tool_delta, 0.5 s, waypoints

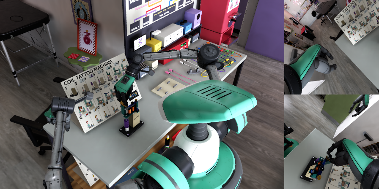R -81 841 934, -1 100 -4, -65 -4 -76, 0, tips 3 37 124, 28 56 125, 7 45 72, -10 41 65, -21 40 57. L -307 750 694, 0 100 0, 61 0 -79, 10, tips 15 -29 124, 15 -64 126, 7 -44 74, -10 -40 66, -21 -39 59. Base. Camera 1950, 0 65 76, 100 0 0

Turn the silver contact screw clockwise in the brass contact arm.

R500500500t511505498i494495498m500500499r500500500l500500500 L500500500500500500499t500500500i500500500m499501500r500499500l500500500 B500500500
